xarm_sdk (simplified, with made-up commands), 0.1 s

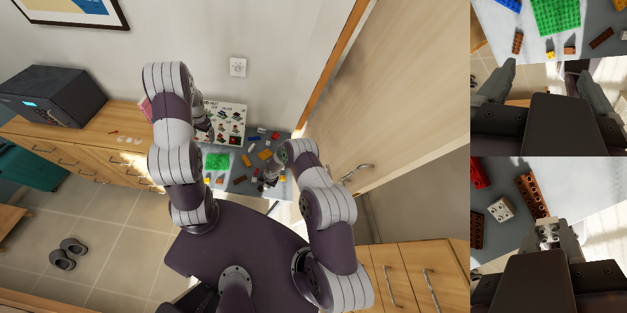R 394 21 68, -1 -1 -100, -4 -100 1, 31. L 390 395 325, 0 0 -100, 0 -100 0, 94. Base. Camera 5 32 937, 48 23 -85, 43 -90 0
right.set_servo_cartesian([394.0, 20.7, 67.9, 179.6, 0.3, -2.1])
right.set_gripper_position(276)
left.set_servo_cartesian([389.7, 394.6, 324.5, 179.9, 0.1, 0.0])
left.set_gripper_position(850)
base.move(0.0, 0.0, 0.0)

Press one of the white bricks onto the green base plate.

right.set_servo_cartesian([394.0, 20.7, 67.6, 179.7, 0.4, -1.9])
right.set_gripper_position(181)
left.set_servo_cartesian([389.6, 394.8, 324.5, 179.9, 0.1, 0.0])
